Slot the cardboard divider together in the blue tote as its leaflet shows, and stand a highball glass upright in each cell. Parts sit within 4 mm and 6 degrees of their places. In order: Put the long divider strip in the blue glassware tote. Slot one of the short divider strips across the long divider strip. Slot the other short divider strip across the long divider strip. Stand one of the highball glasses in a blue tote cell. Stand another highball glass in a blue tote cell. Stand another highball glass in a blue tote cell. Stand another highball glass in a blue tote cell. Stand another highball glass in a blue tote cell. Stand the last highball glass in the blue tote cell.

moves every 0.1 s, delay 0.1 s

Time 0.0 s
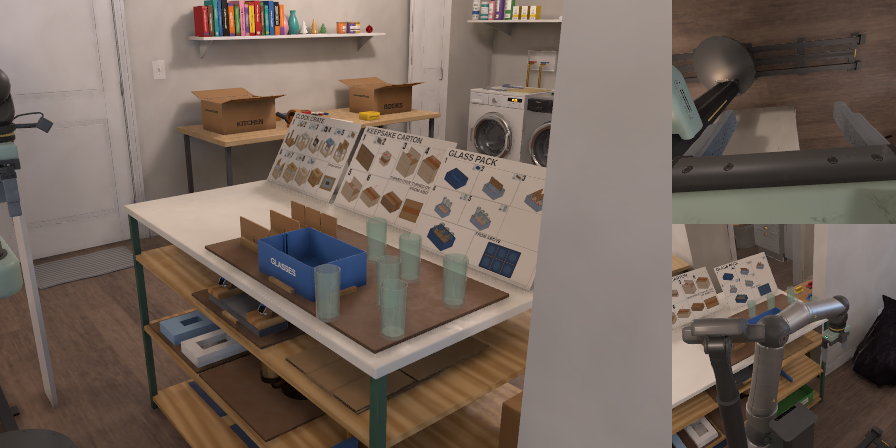C518 R342582533500600500561500421110e279505595

hold
B500497500
B500488500
B500477500
B500466500
B500456500
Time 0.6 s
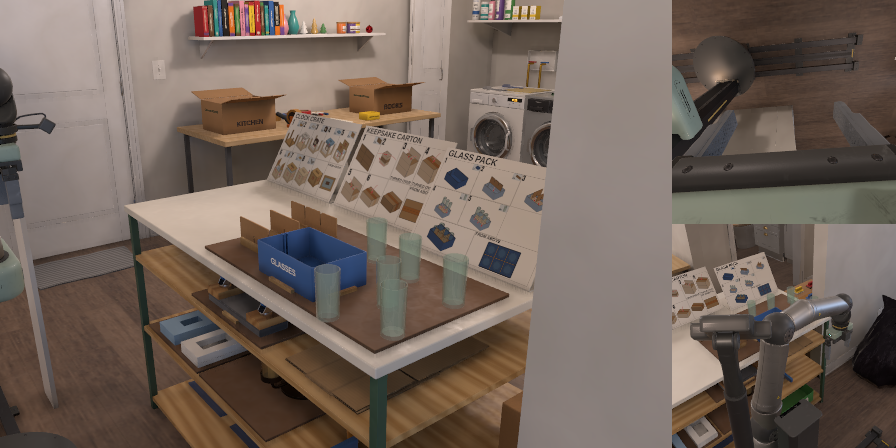C518 R346582527500600500561500421110e282505591

B500447501
B500441501
B500438501
B500436500
B500436500
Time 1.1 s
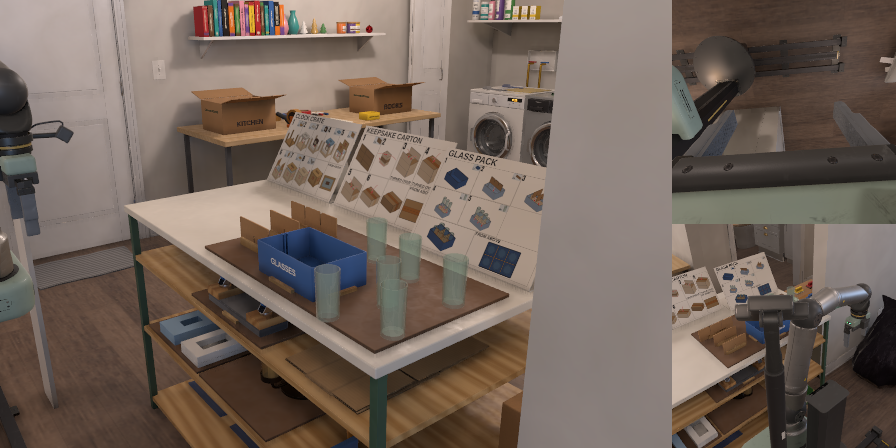C518 R365582503500600500561500421110e300505568

B500438500
B500442501
B500448501
B500456500
B500466500
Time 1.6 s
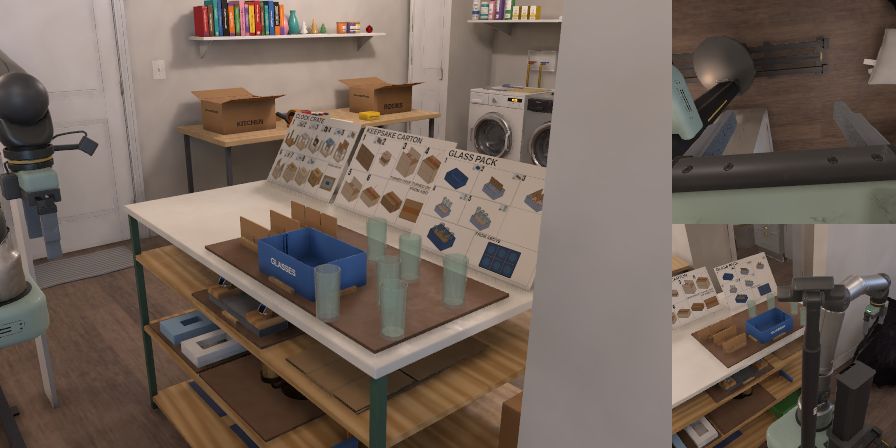C518 R385582477500600500561500421110e321505542

B500477500
B500488500
hold
hold
hold
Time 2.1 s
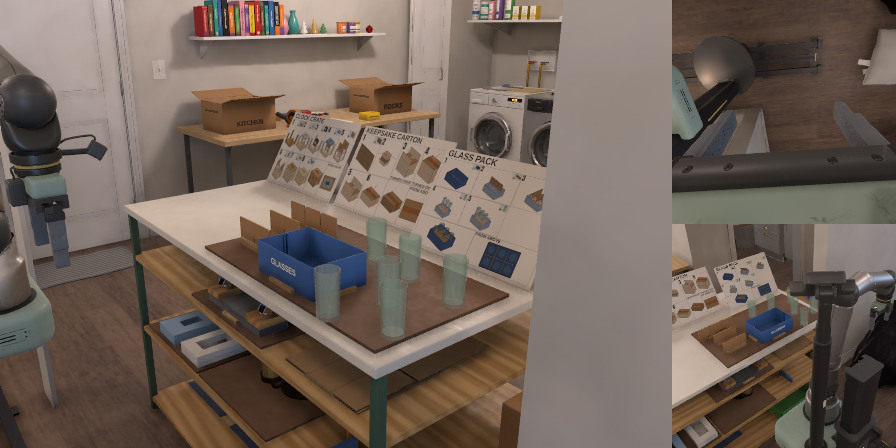C518 R390582471500600500561500421110e328505533

hold
hold
R500498500
R500492500e500492500
R500484500e500483500
R500478500e500479500
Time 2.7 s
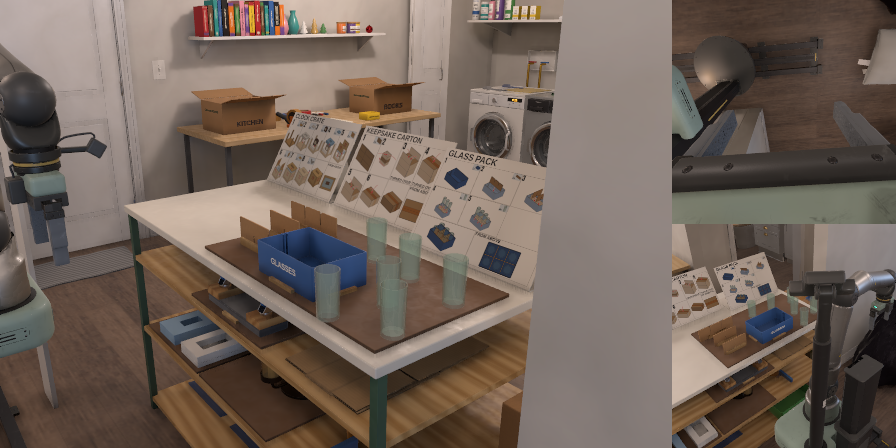C518 R390581471500600500561500421110e327503533

R500475500e500479501
R500476500e500479500
R500478500e500479500
R500479500e500480500
R501481500e500480500
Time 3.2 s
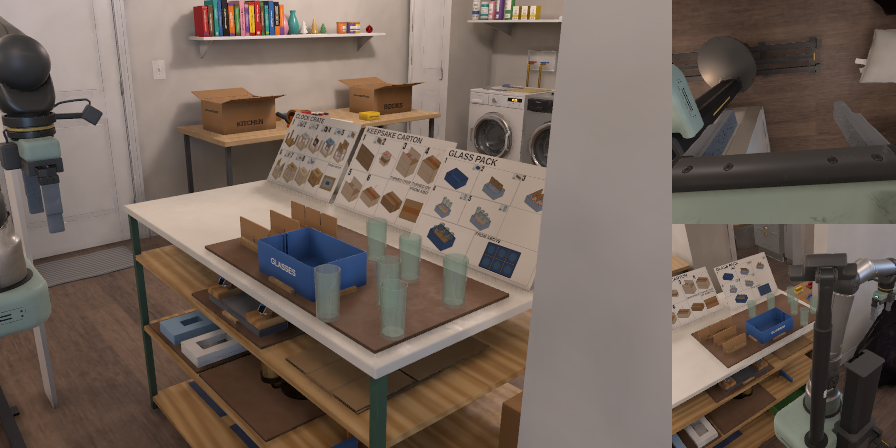C518 R390568471500600500561500421110e327492533

R500484500e500480499
R500489500e501483499
hold
R500500500
hold
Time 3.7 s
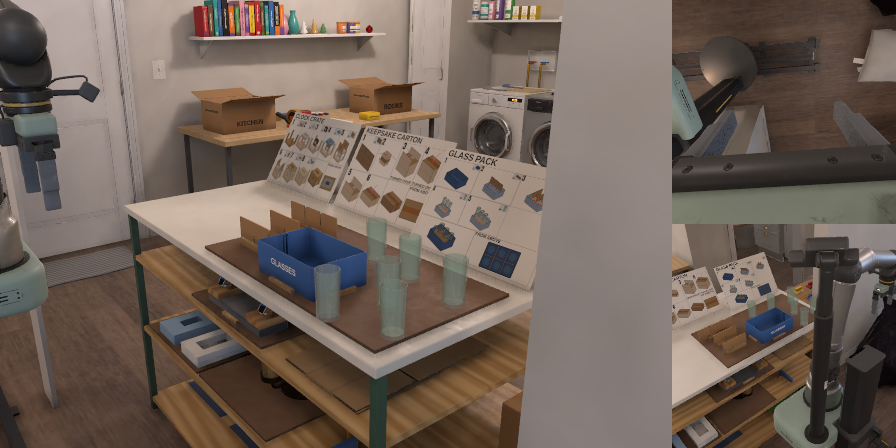C518 R390561471500600500561500421110e328483533

hold
hold
R505503512501503500500
R511507526502505500493
R516509539503507500500
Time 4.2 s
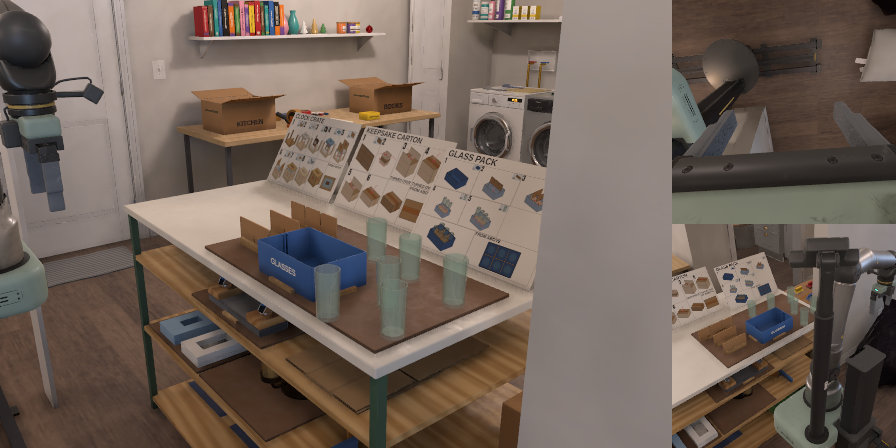C518 R392562474500600501559501419110e328483534

R520512546504509499494
R521513549504511499500
R521512550504511499496
R521512550504510499500
R521513550505510500496
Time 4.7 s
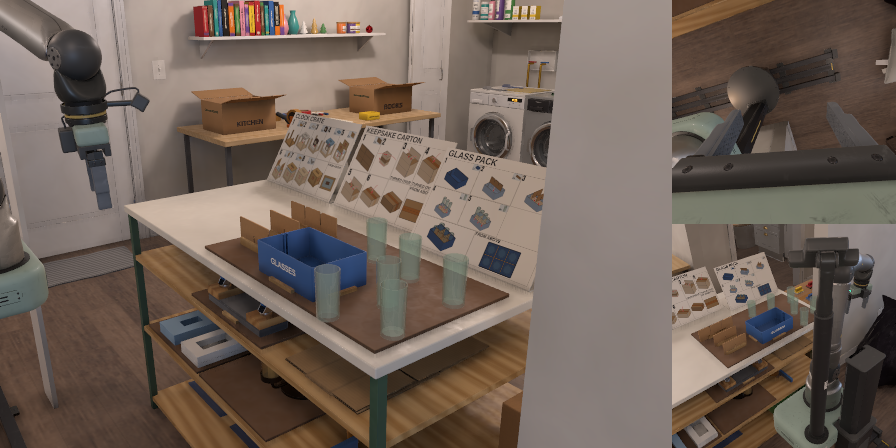C518 R402568500502600507543506410095e327482539

R522513549505510500500
R522513549505510499496
R521513549504510499500
R521513550504510499495
R522513550504510499500
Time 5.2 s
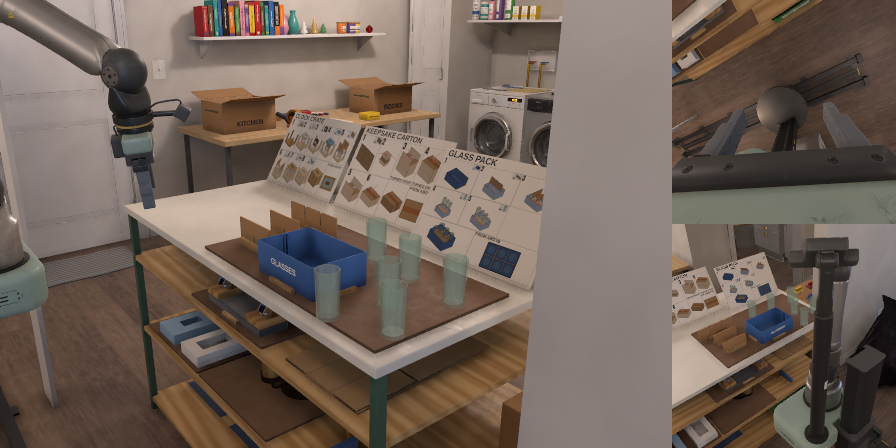C518 R413575525504599514527513405087e330483540

R522513550505511499496
R522513550505511499500e516503495
R521512549504510499496
R522512548504510499500
R522513549505510499495
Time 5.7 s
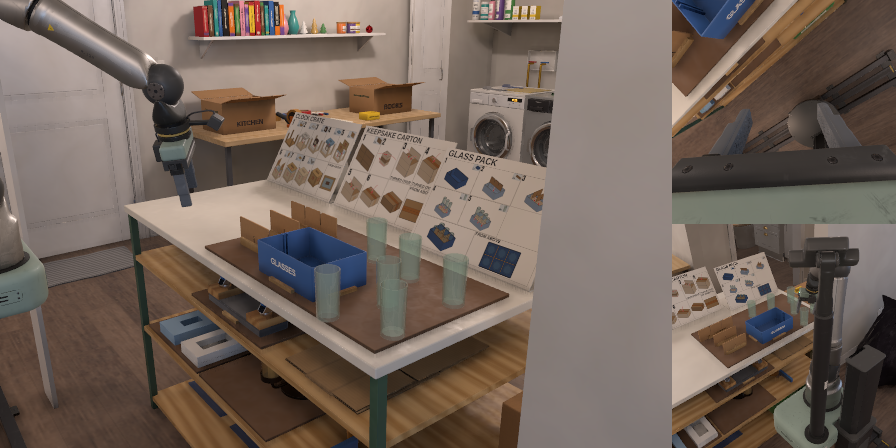C518 R426583555509597521506520402074e339484539

R522513549505510499500
R522512549504510499496
R522512549504510499500
R522513549504511498496
R522513548504511498500
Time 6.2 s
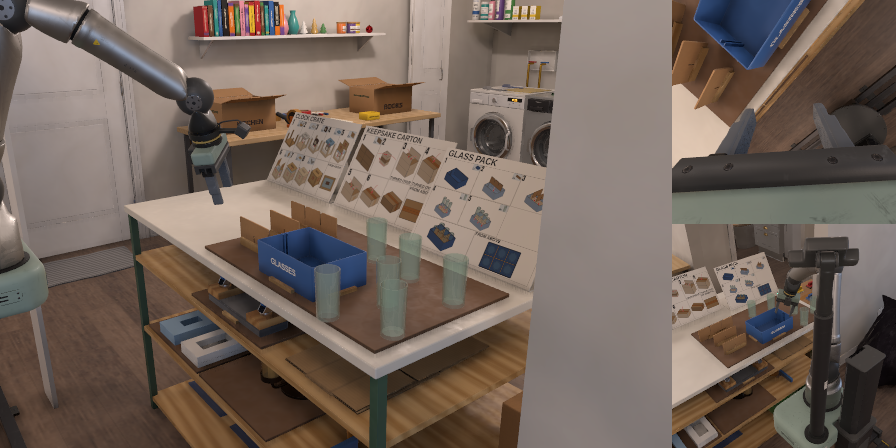C518 R438590583515595526487528405061e353489541

R523512549504510499496
R523513549504510499500
R523513549505510499495
R522512548505510499500
R522512547504511499496
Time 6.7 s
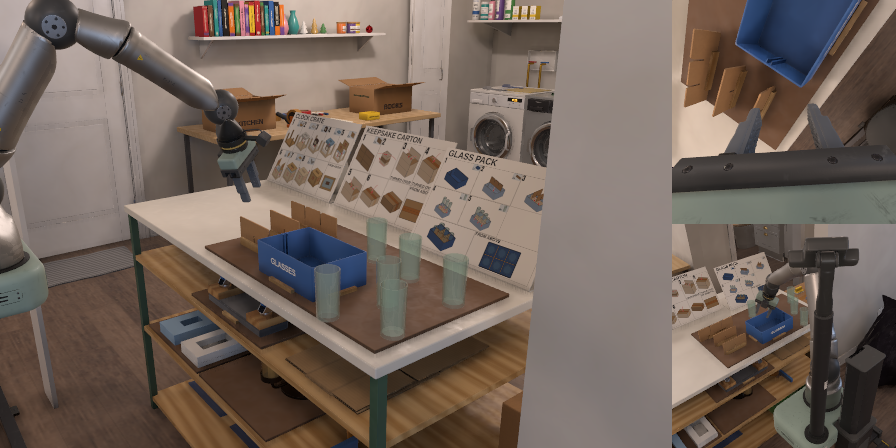C518 R450597611521593530469536412052e368497552

R523513549504511498500e521520530
R523513549504510498496
R523513547504510499500
R523512548504510499496
R523512548504511498500
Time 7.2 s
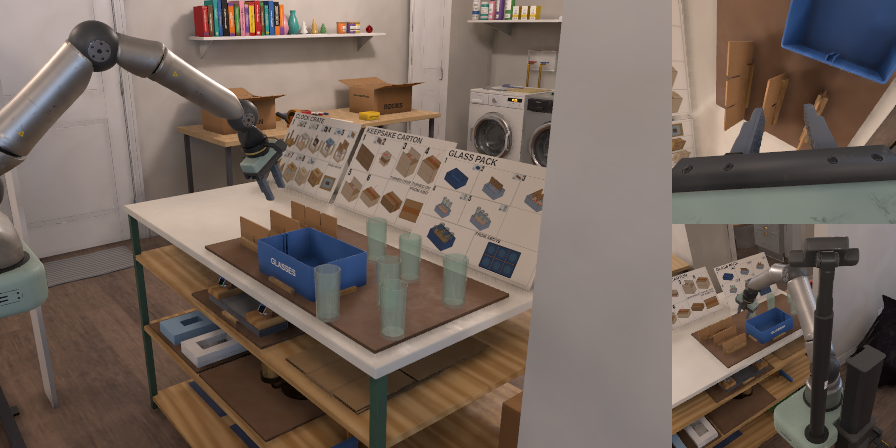C518 R462605638529590532453542423040e379508570

R523513548504511498495
R523513548504510499500
R523513547504510499497
R523516545504511498500
R521520541504511498500
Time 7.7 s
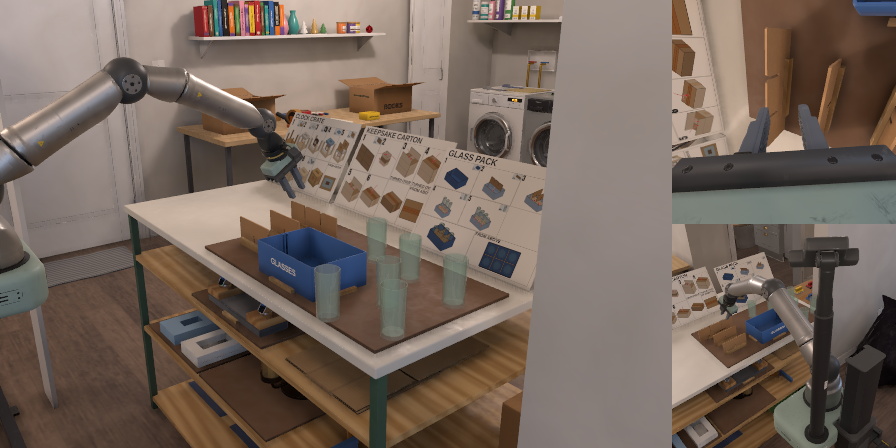C518 R474612665536587532439548437032e385527591

R514523527504509499500
R507522511503506499500
R504513501
R502504500500501499500
hold
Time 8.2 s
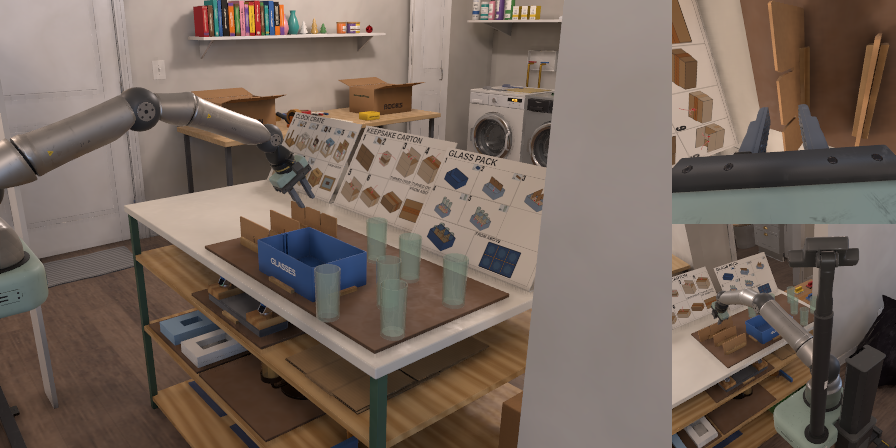C518 R479622675541586532433552447032e387545603

R500499499
hold
R501502500
R504511505501500500500
R507521510501500500497
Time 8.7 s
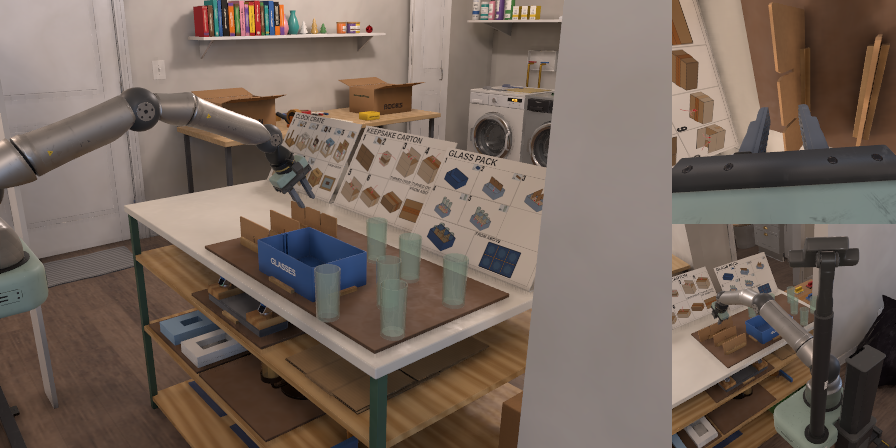C518 R479622675542585532433552448032e387545603

R510525511
R511523510501500499497
R508516506
R505509503
hold
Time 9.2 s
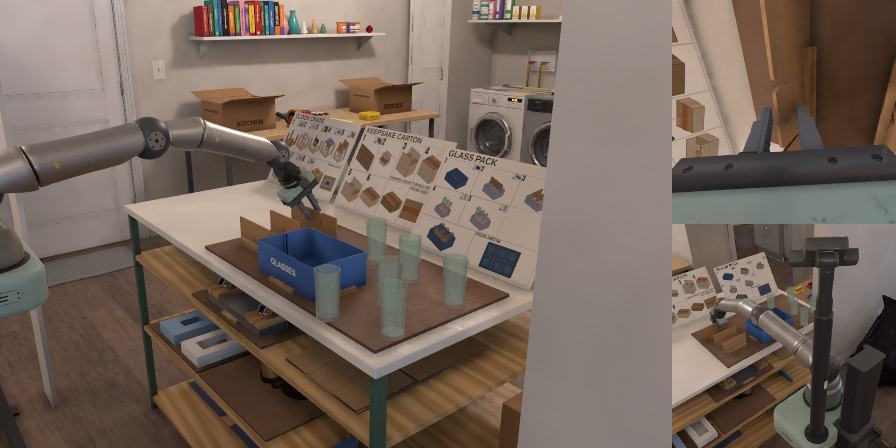C518 R483633680542585533433553448026e390562606

hold
hold
R500501500500500500497
R500501500
hold
R500499500500500500497
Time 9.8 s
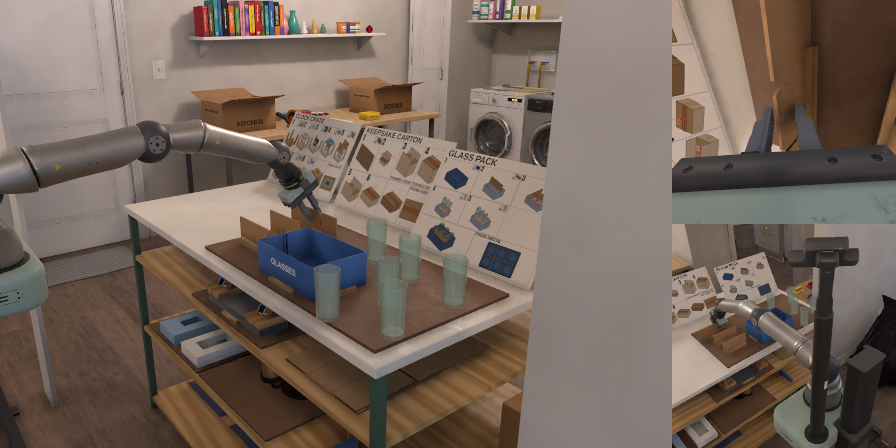C518 R484634680542585533433553448023e390564606

hold
R500500500500500500497
hold
R500500500500500500497
hold
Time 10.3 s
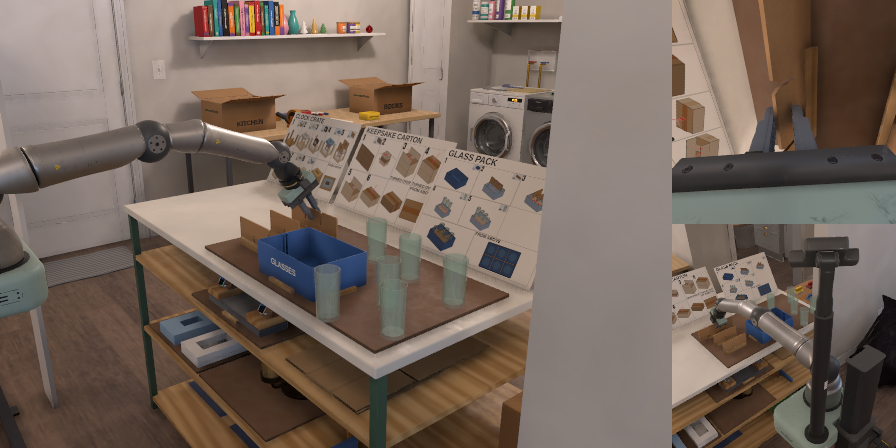C518 R484634680542585533433553448017e390564606

hold
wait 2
R500496501
R500492500
R500489500
R500489500500500499497
